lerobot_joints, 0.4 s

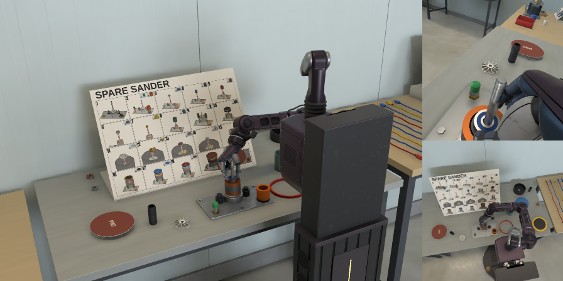R joints 75 13 -84 104 102 -59 3, 308 151 99, -47 0 -89, 1 100 0, 15, tips 13 20 104, 12 58 105, 6 37 55, -8 35 49, -18 34 45. Torso joints 615. Base. Camera -1074 844 952, 83 -37 -42, -42 -91 -4
{"j1.pos": 75.1, "j2.pos": 13.3, "j3.pos": -83.7, "j4.pos": 104.0, "j5.pos": 102.4, "j6.pos": -58.8, "j7.pos": 3.1, "grip.pos": 19, "thumb_x.pos": 13.0, "thumb_y.pos": 19.9, "thumb_z.pos": 104.5, "index_x.pos": 12.4, "index_y.pos": 58.2, "index_z.pos": 105.4, "middle_x.pos": 5.5, "middle_y.pos": 37.3, "middle_z.pos": 54.8, "ring_x.pos": -8.4, "ring_y.pos": 35.4, "ring_z.pos": 49.3, "little_x.pos": -17.8, "little_y.pos": 34.1, "little_z.pos": 44.8, "t1.pos": 615.3, "forward.pos": 0.0, "left.pos": 0.0, "turn_left.pos": 0.0}

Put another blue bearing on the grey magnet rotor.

{"j1.pos": 75.1, "j2.pos": 13.3, "j3.pos": -83.7, "j4.pos": 104.0, "j5.pos": 102.3, "j6.pos": -58.7, "j7.pos": 3.2, "grip.pos": 23, "thumb_x.pos": 13.1, "thumb_y.pos": 16.8, "thumb_z.pos": 104.4, "index_x.pos": 12.3, "index_y.pos": 61.7, "index_z.pos": 105.5, "middle_x.pos": 5.5, "middle_y.pos": 37.2, "middle_z.pos": 54.6, "ring_x.pos": -8.4, "ring_y.pos": 35.5, "ring_z.pos": 49.5, "little_x.pos": -17.4, "little_y.pos": 34.2, "little_z.pos": 44.9, "t1.pos": 615.2, "forward.pos": 0.0, "left.pos": -0.2, "turn_left.pos": 0.0}
